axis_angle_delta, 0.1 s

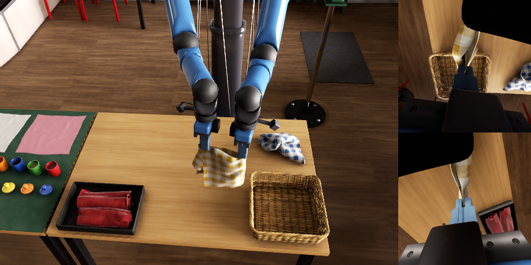R 676 19 284, 8 -1 -100, 99 -13 8, 4. L 693 146 283, 8 -1 -100, -99 12 -8, 2. Base. Camera 1449 165 1156, -68 -15 -72, -18 98 -3

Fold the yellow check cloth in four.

right position: 0.0 0.0 0.0; rotation: 0.23 -0.31 -0.92 0.1; gripper: 0.0
left position: 0.0 0.0 0.0; gripper: 0.6
base: 0.0 0.0 0.0
